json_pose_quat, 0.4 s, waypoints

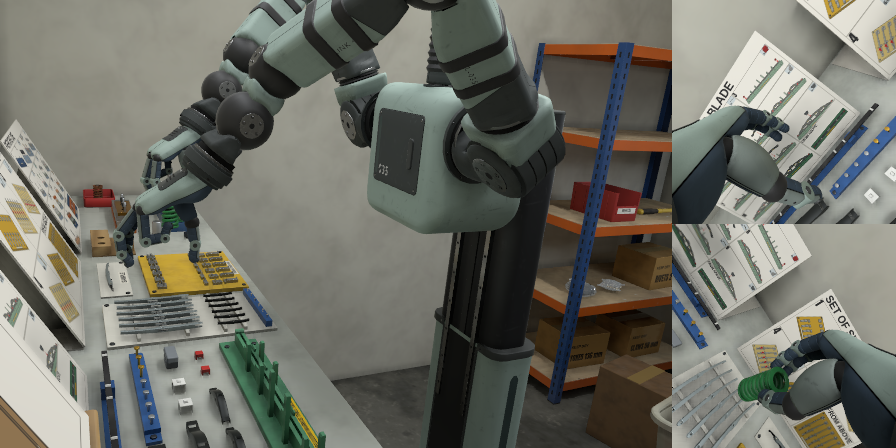R 471 -161 241, 0 1 -100, 98 21 1, 23, tips 13 20 104, 20 55 106, 5 56 105, -8 36 48. L 520 101 224, 0 -1 -100, -100 9 0, 67, tips 12 1 104, 20 -79 106, 5 -78 105, -8 -34 55. Base. Camera 618 818 470, -41 -87 -26, -91 41 8
{"right": {"position": [0.471, -0.161, 0.241], "rotation": [0.000, -0.627, -0.779, -0.004], "gripper": 0.023, "thumb": [0.013, 0.020, 0.104], "index": [0.020, 0.055, 0.106], "middle": [0.005, 0.056, 0.105], "ring": [-0.008, 0.036, 0.048]}, "left": {"position": [0.520, 0.101, 0.224], "rotation": [0.003, 0.673, -0.739, 0.004], "gripper": 0.067, "thumb": [0.012, 0.001, 0.104], "index": [0.020, -0.079, 0.106], "middle": [0.005, -0.078, 0.105], "ring": [-0.008, -0.034, 0.055]}, "base": [0.000, 0.000, 0.000]}

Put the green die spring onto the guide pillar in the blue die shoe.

{"right": {"position": [0.471, -0.161, 0.242], "gripper": 0.008, "thumb": [0.014, 0.028, 0.102], "index": [0.019, 0.050, 0.104], "middle": [0.005, 0.052, 0.104], "ring": [-0.008, 0.037, 0.047]}, "left": {"rotation": [0.002, 0.673, -0.740, 0.004], "thumb": [0.013, 0.000, 0.104]}, "base": [-0.015, -0.099, -0.001]}
